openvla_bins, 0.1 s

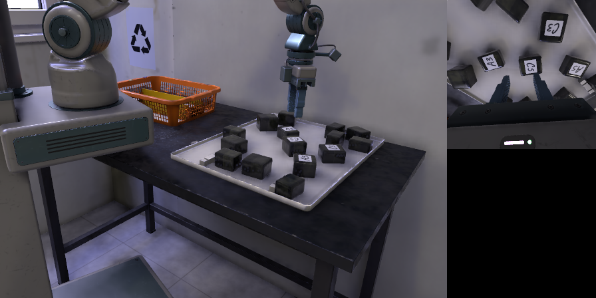R 189 -103 948, -3 92 38, 16 38 -91, 43. Base. Camera 379, 3 -92 -38

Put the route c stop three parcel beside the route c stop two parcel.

146 137 118 127 135 130 101 128 128 128
